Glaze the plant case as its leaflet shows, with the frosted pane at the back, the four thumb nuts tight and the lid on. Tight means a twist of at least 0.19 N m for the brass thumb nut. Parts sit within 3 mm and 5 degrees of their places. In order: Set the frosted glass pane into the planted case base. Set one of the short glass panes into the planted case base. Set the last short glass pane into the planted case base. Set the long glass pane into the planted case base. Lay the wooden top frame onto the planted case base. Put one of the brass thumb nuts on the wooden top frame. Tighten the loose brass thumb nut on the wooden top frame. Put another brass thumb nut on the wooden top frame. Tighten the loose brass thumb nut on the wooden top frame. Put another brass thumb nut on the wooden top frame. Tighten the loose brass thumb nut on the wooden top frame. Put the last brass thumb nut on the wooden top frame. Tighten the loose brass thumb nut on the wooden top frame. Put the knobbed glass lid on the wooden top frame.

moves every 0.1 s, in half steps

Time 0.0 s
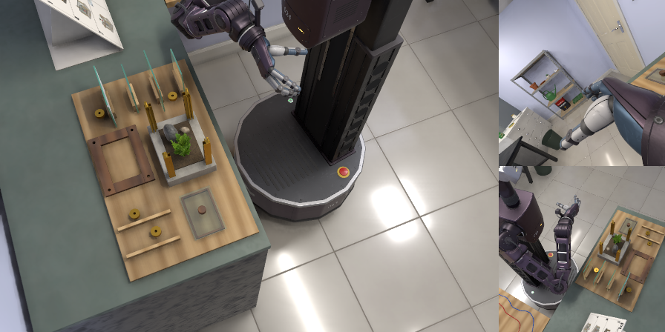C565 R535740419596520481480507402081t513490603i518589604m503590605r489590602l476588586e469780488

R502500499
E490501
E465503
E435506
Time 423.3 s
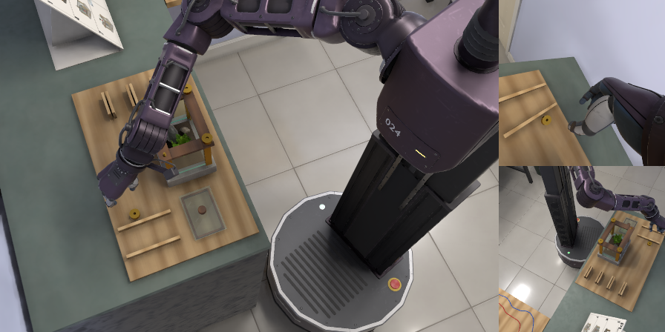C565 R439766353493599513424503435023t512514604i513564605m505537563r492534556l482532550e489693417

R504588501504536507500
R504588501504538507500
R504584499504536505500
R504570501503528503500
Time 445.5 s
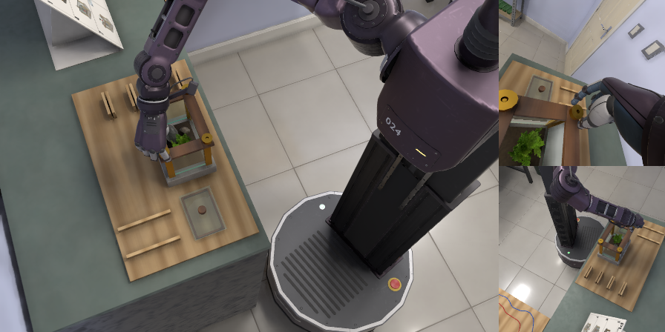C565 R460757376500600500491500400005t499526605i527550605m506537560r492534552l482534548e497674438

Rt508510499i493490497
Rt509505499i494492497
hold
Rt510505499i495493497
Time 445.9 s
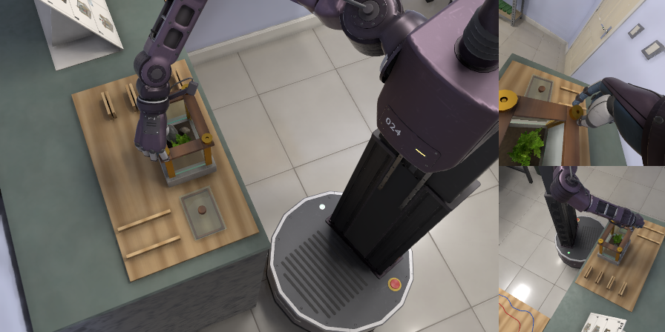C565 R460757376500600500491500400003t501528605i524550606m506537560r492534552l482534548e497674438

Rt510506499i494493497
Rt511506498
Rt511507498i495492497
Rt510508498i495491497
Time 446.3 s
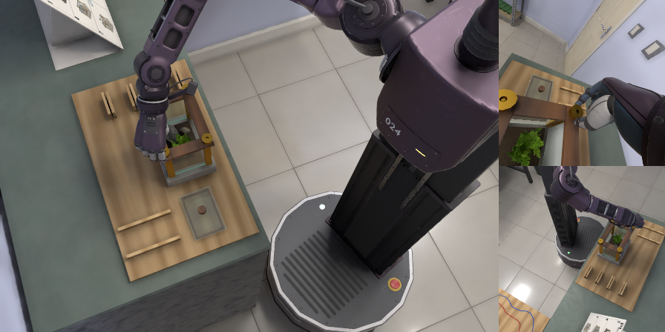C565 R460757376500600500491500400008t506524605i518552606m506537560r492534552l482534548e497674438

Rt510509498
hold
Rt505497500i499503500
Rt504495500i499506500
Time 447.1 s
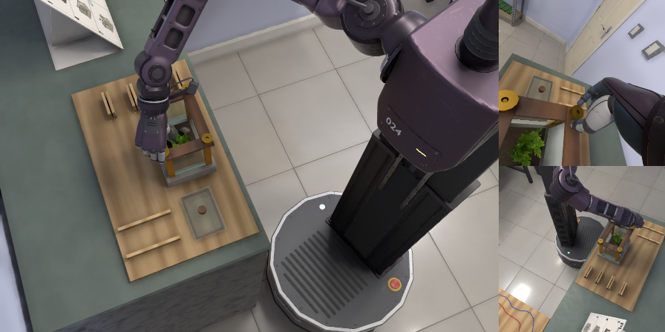C565 R461757376500600500491500400017t508518605i518557606m506537560r492534552l482534548e497674438

Rt490508499i510493499
Rt498509499i502492499
Rt505511499i496490498
Rt509511499i494489497
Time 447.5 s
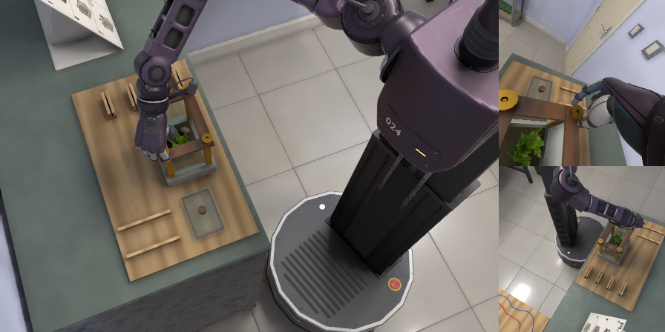C565 R460757376500600500491500400005t499526605i526550605m506537560r492534552l482534548e497674438

Rt509506500i495492498
Ri495492498
Rt509505499i494492497
Rt510505498i494492496
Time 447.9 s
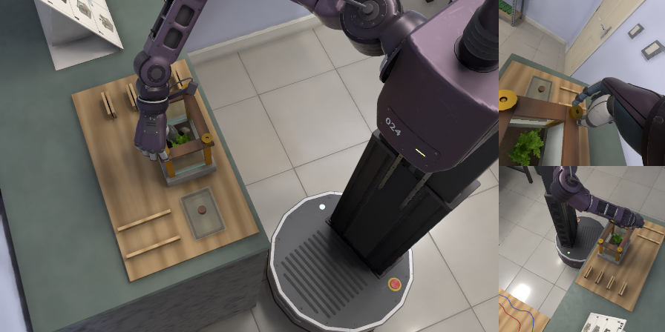C565 R460757376500600500491500400004t502527605i524550606m506537560r492534552l482534548e497674438

Rt510506498i493492496
Rt511507498i494492496
Rt511508498i495492497
Ri496491497
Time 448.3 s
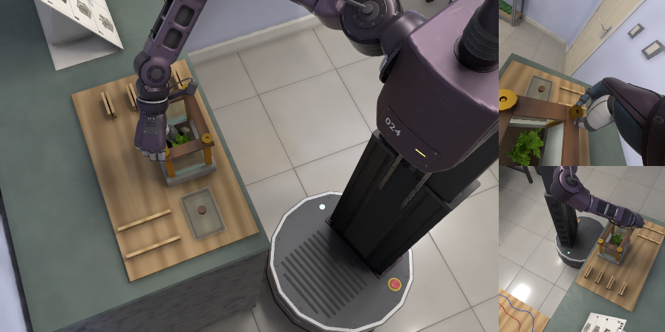C565 R460757376500600500491500400008t507524605i516552605m506537560r492534552l482534548e497674438

Rt509510497
Rt505498500i498502500
Rt504495500i499505500
Ri499506500
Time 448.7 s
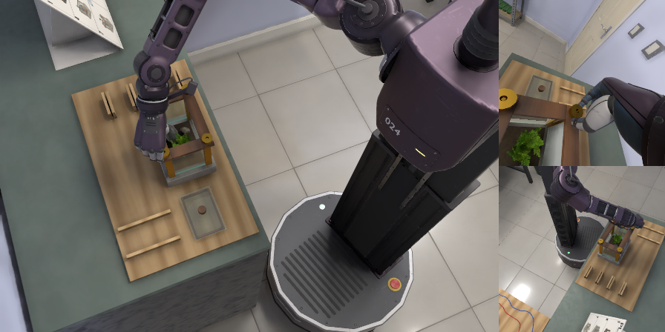C565 R460757376500600500491500400011t511522605i513554605m506537560r492534552l482534548e497674438

Rt498497500i503504500
Rt491501500i509500500
Rt486505500i513495500
Rt487507500i512493500
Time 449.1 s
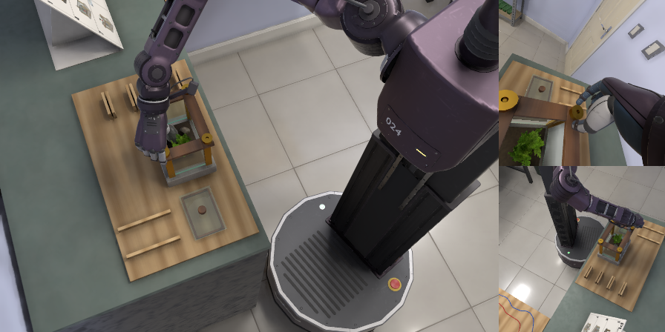C565 R460757376500600500491500400016t507519605i518558605m506537560r492534552l482534548e497674438

Rt494508500i505492500
Rt503510499i498491498
Rt509511499i494489497
Rt510507499i494491497
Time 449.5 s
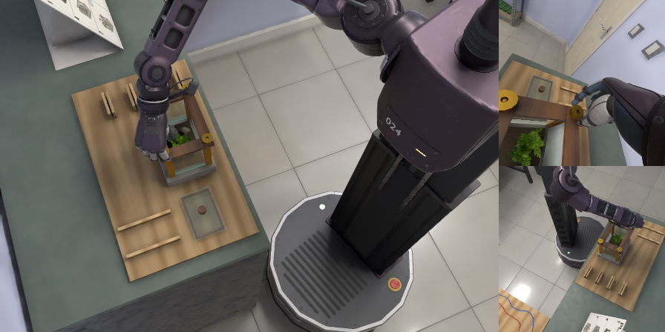C565 R460757376500600500491500400002t500529605i525549605m506537560r492534552l482534548e497674438

hold
Rt509505499i495492497
Rt509505499i494493497
Rt510505499i494493497
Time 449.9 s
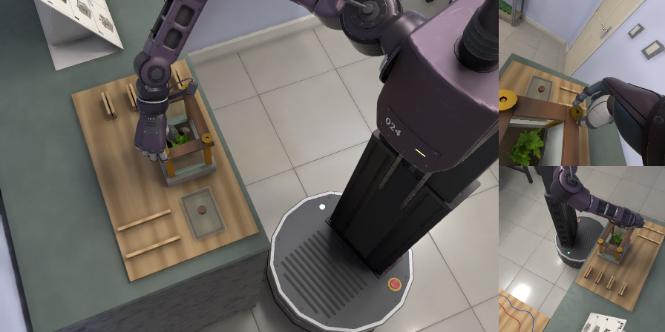C565 R460757376500600500491500400004t503527604i523550606m506537560r492534552l482534548e497674438

Rt511506498i494492496
Rt511507498i495492497
Rt510509498i495491497
R504498499t509510497
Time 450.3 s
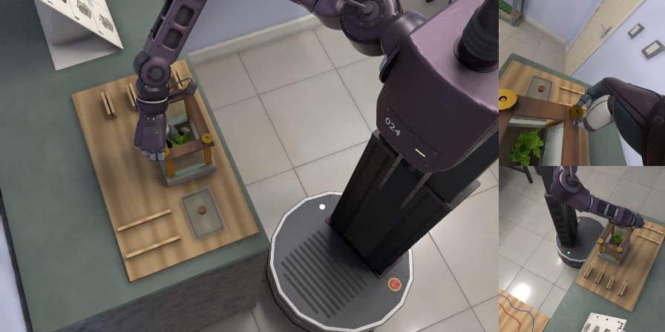C565 R460757376500600500491500400009t508523605i515552605m506537560r492534552l482534548e497675438

Rt506499500i498501500
Rt505496500i499504500
Rt504495500i499506500
Rt500497500i501504500
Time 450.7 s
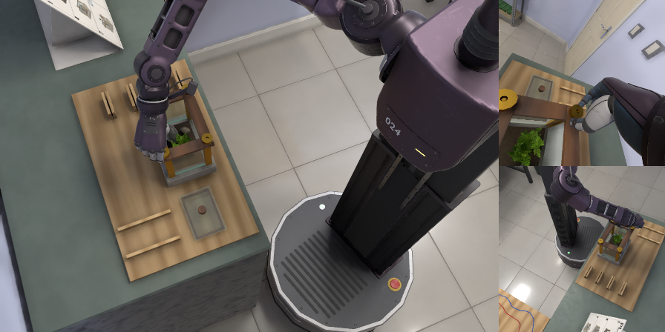C565 R460757376500600500491500400014t512520605i513555605m506537560r492534552l482534548e497674438

Rt493499500i507502500
Rt487503500i512497500
Rt486507500i513494500
Rt491508500i508493500
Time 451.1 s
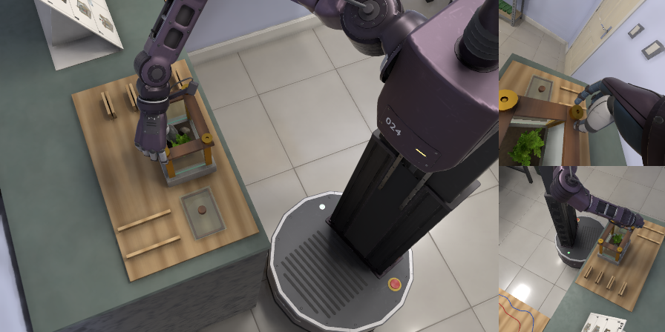C565 R460757376500600500491500400013t501520605i524555606m506537560r492534552l482534548e497674438

Rt500509500i501491499
Rt507511499i495489498
Rt509511499i493489497
Rt509506499i494492497
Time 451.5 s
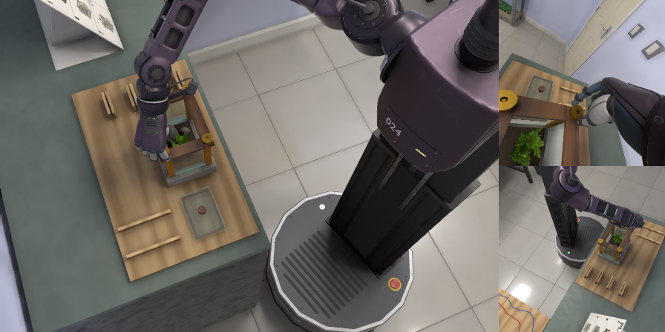C565 R460757376500600500491500400002t501529605i525549606m506537560r492534552l482534548e497674438

hold
Rt509505499i495493497
Rt509505499i494493497
Rt511506498i494492496
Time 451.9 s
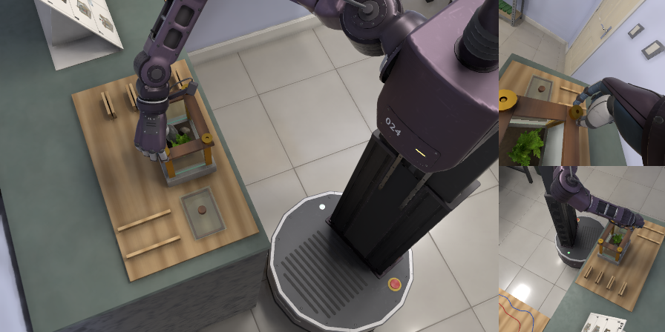C565 R460757376500600500491500400005t503526605i521551606m506537560r492534552l482534548e497675438

Rt511507498i494492497
Rt511508498i495492497
Rt510509497
hold
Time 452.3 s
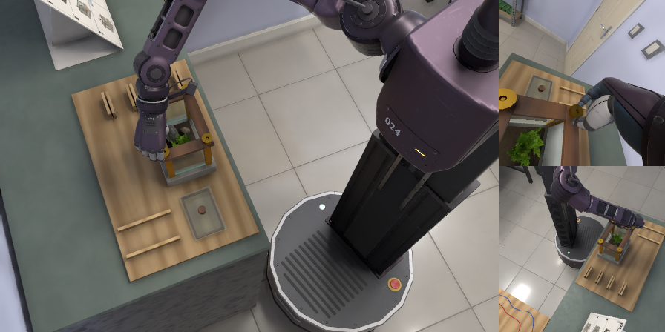C565 R460757376500600500491500400009t509523605i514552605m506537560r492534552l482534548e497675438

Rt505498500i499503500
Rt504495500i499506500
Rt502495500
Rt496498500i504503500
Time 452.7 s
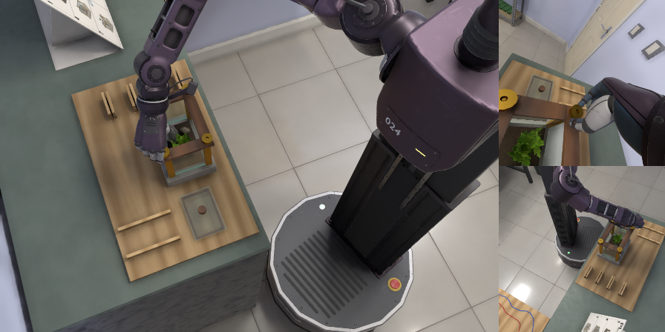C565 R460757376500600500491500400015t513519605i513556605m506537560r492534552l482534548e497674438

Rt489502500i510499500
Rt486506500i514495500
Rt489508500i510493500
Rt496508500i503492500
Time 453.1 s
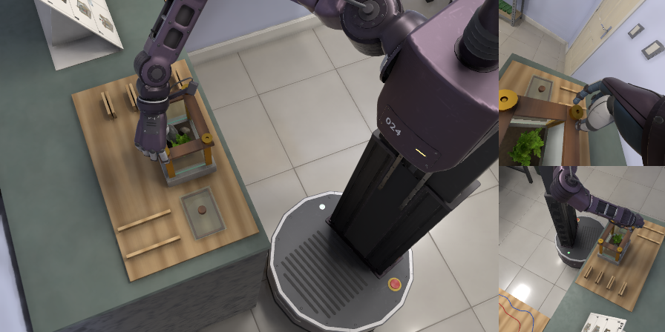C565 R460757376500600500491500400012t501521605i525555605m506537560r492534552l482534548e497674438

Rt504510499i496490498
Rt509511499i494489497
Rt509506499i494491497
Rt509505500
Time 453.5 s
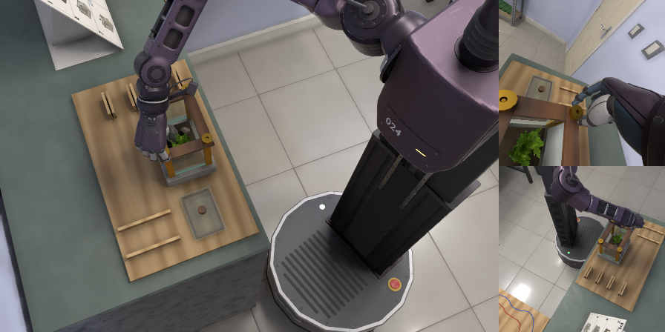C565 R460757376500600500491500400002t501529605i524549606m506537560r492534552l482534548e497675438

Rt509505499i495492497
Rt509505499i495493497
Rt510506498i494493496
Rt511506498i494492496
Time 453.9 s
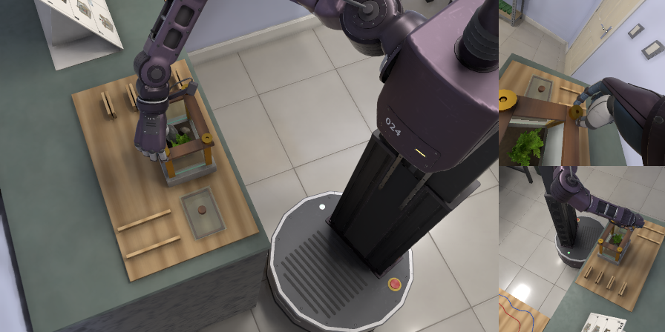C565 R460757376500600500491500400006t504526605i520551606m506537560r492534552l482534548e497675438

Rt511507498i495492497
Ri496491497
Rt509510497
Rt506499500i498502500
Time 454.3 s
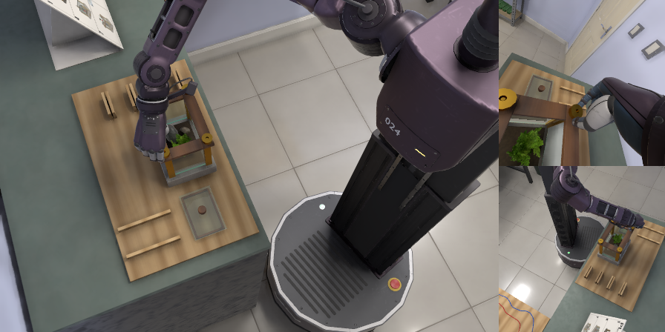C565 R460757376500600500491500400009t509523605i513552605m506537560r492534552l482534548e497675438

Rt505496500i499505500
Rt504495500i499506500
Rt499497500i502504500
Rt492500500i508501500
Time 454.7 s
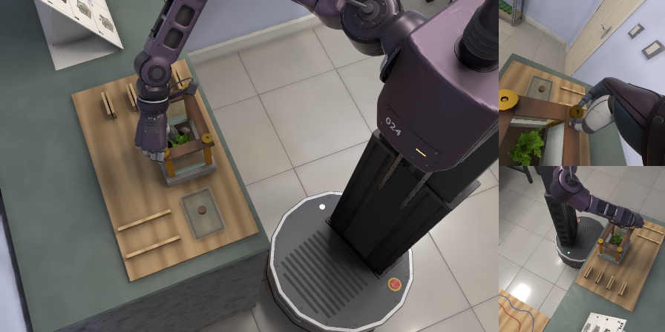C565 R460757376500600500491500400016t513519605i512557605m506537560r492534552l482534548e497674438

Rt486504500i512496500
Rt486507500i512493500
Rt493508500i507492500
Rt502510500i500491499
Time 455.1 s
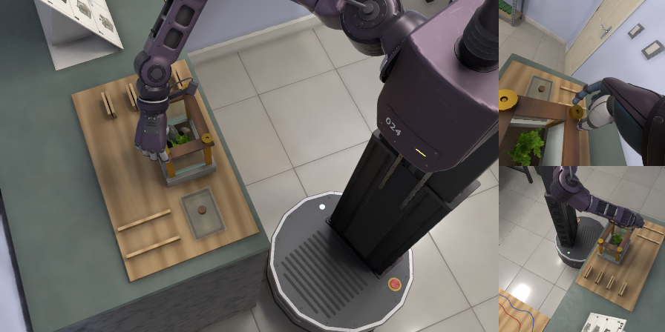C565 R460757376500600500491500400011t499522605i526553605m506537560r492534552l482534548e497674438

Rt508511499i495489498
Rt508510499i493489497
Rt509505499i494492497
hold
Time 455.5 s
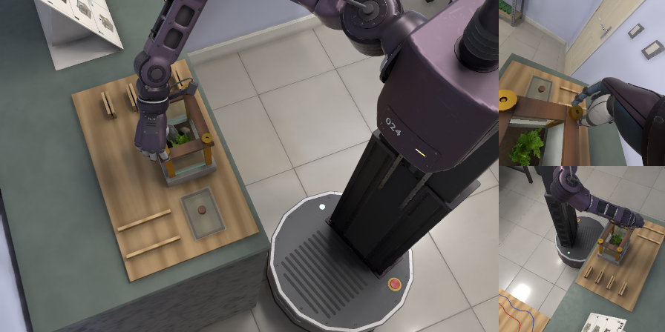C565 R460757376500600500491500400002t501528605i525549606m506537560r492534552l482534548e497674438

Rt509505499i494493497
Rt510506499i494493497
Rt510506498i493493496
Rt511507498
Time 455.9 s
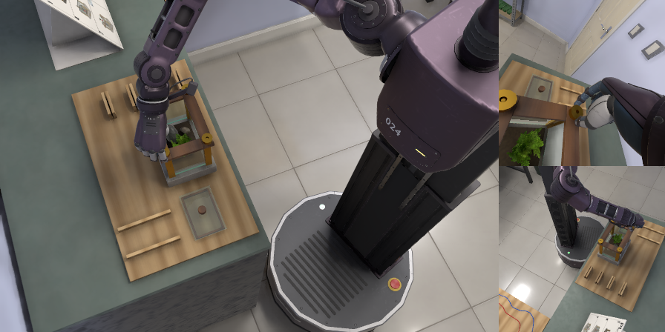C565 R460757376500600500491500400006t504526605i520551606m506537560r492534552l482534548e497675438

Ri495491497
Rt510509497
Ri499491498
Rt505497500i499504500
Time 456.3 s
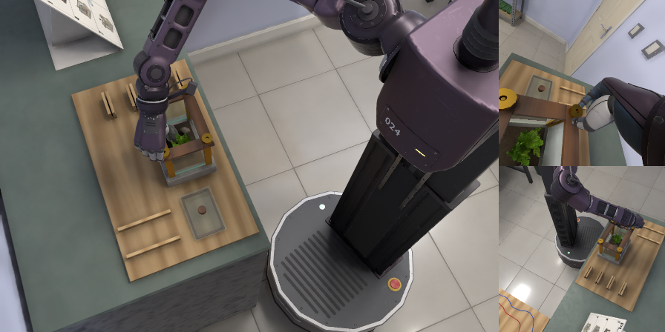C565 R460757376500600500491500400009t510523605i513552605m506537560r492534552l482534548e497675438

Rt504495500i499506500
Rt502495500i500506500
Rt495498500i505503500
Rt488502500i511498500
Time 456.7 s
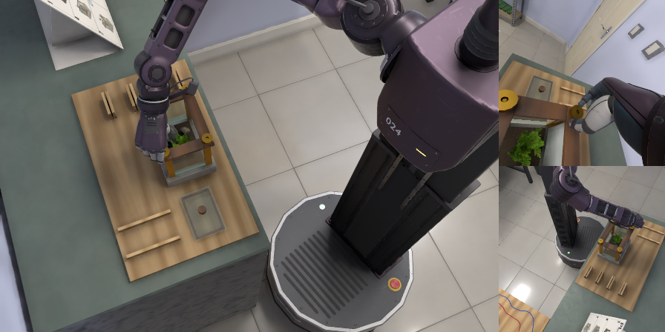C565 R461757376500600500491500400017t512518605i514558605m506537560r492534552l482534548e497674438

Rt485506500i513494500
Rt490508500i510493500
Rt498509500i502492499
Rt506511499i496490498
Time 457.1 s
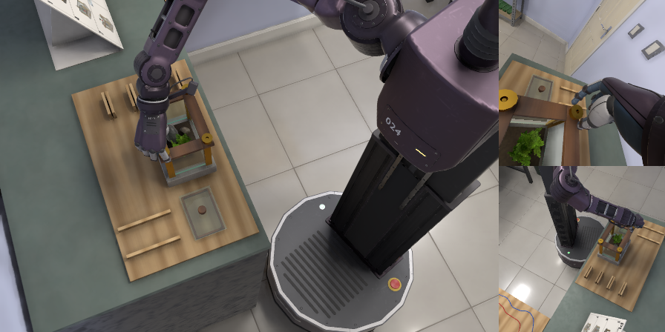C565 R460757376500600500491500400007t498525605i527551605m506537560r492534552l482534548e497674438

Rt509511499i494489497
Rt509506500i495491498
Ri494492497
Rt509505499
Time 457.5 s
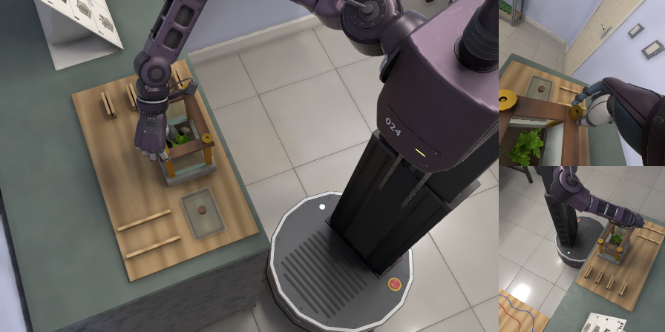C565 R460757376500600500491500400003t502528605i524549606m506537560r492534552l482534548e497674438

Rt509505498i494493496
Rt510506498i494492497
Rt510507498i494492497
Rt511508498i495492497
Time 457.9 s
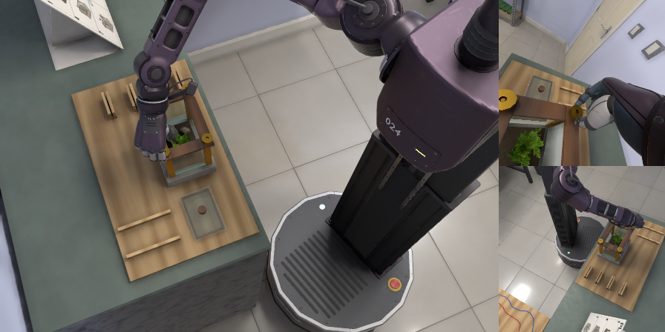C565 R460757376500600500491500400007t505525605i518552606m506537560r492534552l482534548e497675438

hold
Rt509510497i498491497
Rt505498500i498502500
Rt505495500i499505500
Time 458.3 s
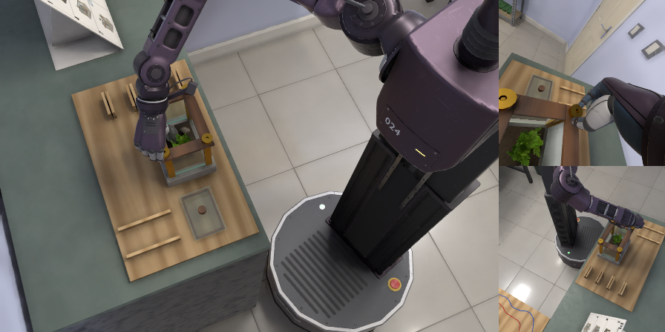C565 R460757376500600500491500400010t510522605i513553605m506537560r492534552l482534548e497675438

Rt503495500i499506500
Rt498497500i503504500
Rt490501500i509500500
Rt486505500i513495500
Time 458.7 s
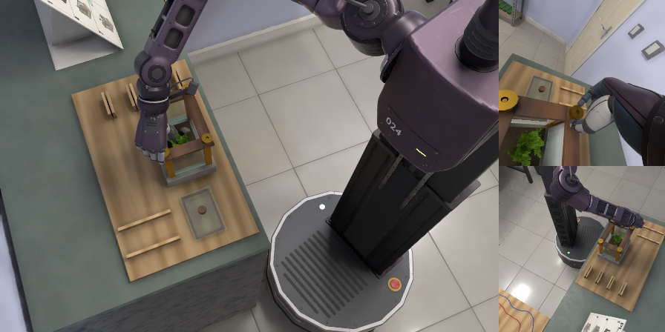C565 R461757376500600500491500400017t512518605i514558605m506537560r492534552l482534548e497674438

Rt487507500i512493500
Rt495508499i505492499
Rt503510499i498491498
Rt508511499i494489497
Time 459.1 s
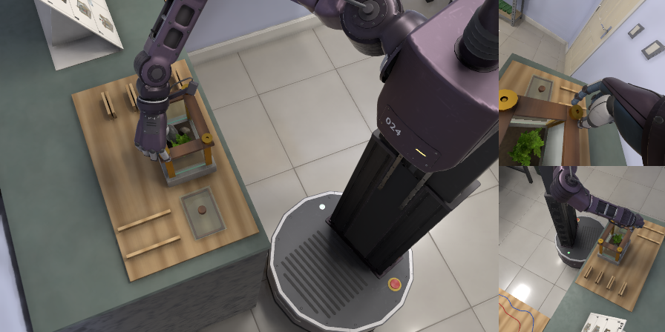C565 R460757376500600500491500400004t499527605i526550605m506537560r492534552l482534548e497674438

Rt509507500i494491498
hold
Rt509505499i495493497
Rt509505499i494493497
